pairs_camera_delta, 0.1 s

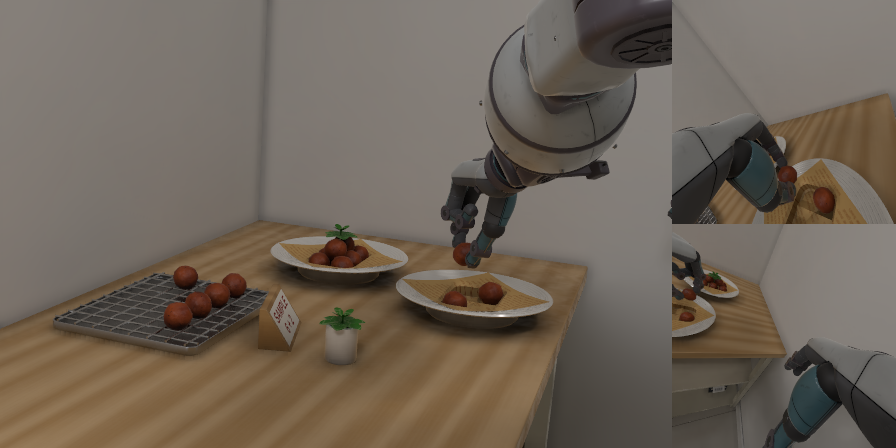R 559 -8 1317, -6 97 22, -50 -22 84, 119, tips 21 -14 152, 30 130 154, 6 130 155. L 184 30 1279, -18 85 50, 32 53 -79, 13, tips 22 -34 153, 23 -81 155, 9 -54 86. Base. Camera 384, 6 -97 -22

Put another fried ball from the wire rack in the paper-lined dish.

R: position x=+0 y=+0 z=+0 | L: position x=+5 y=+8 z=+4 rotation rx=+0.8 ry=+1.6 rz=+0.5 grip=-12 thumb thumb_x=+0 thumb_y=-4 thumb_z=-1 index index_x=+1 index_y=+3 index_z=+0 middle middle_x=+0 middle_y=+0 middle_z=+0
